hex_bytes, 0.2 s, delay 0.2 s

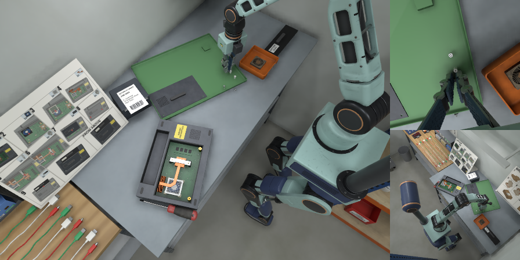R 145 859 735, 1 100 -1, 87 0 49, 8. Base. Camera 884, 0 89 45, 100 0 0

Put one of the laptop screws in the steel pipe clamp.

7FD8007CD800800800FFF800800800
